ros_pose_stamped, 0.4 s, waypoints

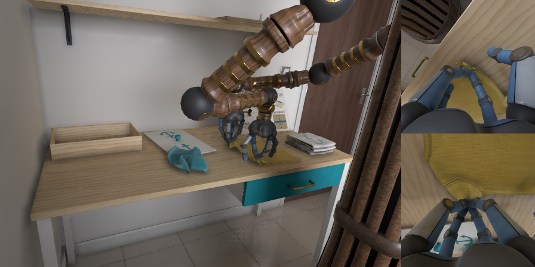R 649 111 55, 0 0 -100, -70 71 0, 1, tips 0 -10 179, 11 2 179, 1 11 181, -14 1 180. L 437 81 41, 0 0 -100, 1 100 0, 125, tips 0 72 179, 2 1 172, 0 -72 179, -11 0 179. Base. Camera -416 814 498, 85 -42 -32, -42 -90 7
right_pose: {position: {x: 0.6488, y: 0.1111, z: 0.0550}, orientation: {x: 0.378, y: -0.926, z: 0.000, w: 0.001}}
right_gripper: {position: 0.0013}
right_thumb: {thumb_x: 0.0000, thumb_y: -0.0103, thumb_z: 0.1793}
right_index: {index_x: 0.0112, index_y: 0.0022, index_z: 0.1792}
right_middle: {middle_x: 0.0008, middle_y: 0.0106, middle_z: 0.1810}
right_ring: {ring_x: -0.0138, ring_y: 0.0011, ring_z: 0.1799}
left_pose: {position: {x: 0.4366, y: 0.0807, z: 0.0407}, orientation: {x: 0.007, y: 1.000, z: 0.002, w: 0.001}}
left_gripper: {position: 0.1245}
left_thumb: {thumb_x: 0.0000, thumb_y: 0.0719, thumb_z: 0.1789}
left_index: {index_x: 0.0021, index_y: 0.0006, index_z: 0.1719}
left_middle: {middle_x: -0.0003, middle_y: -0.0722, middle_z: 0.1786}
left_ring: {ring_x: -0.0112, ring_y: 0.0000, ring_z: 0.1790}
base: {forward: 0.0000, left: 0.0000, turn_left: 0.000}

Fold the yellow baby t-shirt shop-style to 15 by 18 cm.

right_pose: {position: {x: 0.6483, y: 0.0929, z: 0.0637}, orientation: {x: 0.378, y: -0.926, z: 0.001, w: 0.002}}
right_gripper: {position: 0.0000}
right_thumb: {thumb_x: 0.0000, thumb_y: 0.0183, thumb_z: 0.1593}
right_index: {index_x: -0.0284, index_y: 0.0000, index_z: 0.1479}
right_middle: {middle_x: -0.0003, middle_y: -0.0313, middle_z: 0.1462}
right_ring: {ring_x: 0.0261, ring_y: 0.0000, ring_z: 0.1490}
left_pose: {position: {x: 0.4354, y: 0.0729, z: 0.0437}, orientation: {x: 0.003, y: 1.000, z: 0.002, w: 0.002}}
left_thumb: {thumb_x: 0.0000, thumb_y: 0.0721, thumb_z: 0.1788}
left_index: {index_x: -0.0011, index_y: 0.0002, index_z: 0.1699}
left_middle: {middle_x: -0.0002, middle_y: -0.0722, middle_z: 0.1787}
left_ring: {ring_x: -0.0072, ring_y: 0.0005, ring_z: 0.1775}
base: {forward: -0.0003, left: -0.0001, turn_left: -0.001}
